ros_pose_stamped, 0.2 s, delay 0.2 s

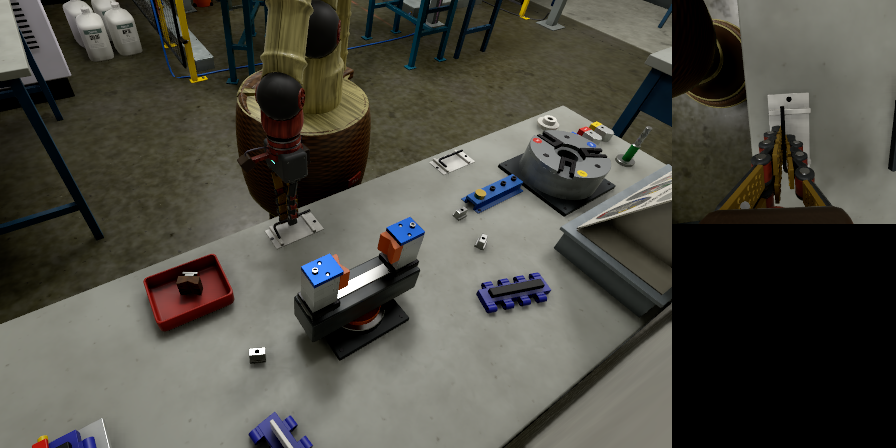R 247 -318 38, 10 -3 -99, 94 -32 10, 4. Camera 684 -769 692, -39 56 -73, 78 63 7
pose: {position: {x: 0.2473, y: -0.3183, z: 0.0381}, orientation: {x: 0.811, y: 0.583, z: 0.030, w: 0.043}}
gripper: {position: 0.0037}

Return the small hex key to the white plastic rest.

pose: {position: {x: 0.2465, y: -0.3182, z: 0.0276}, orientation: {x: 0.811, y: 0.582, z: 0.031, w: 0.043}}
gripper: {position: 0.0000}
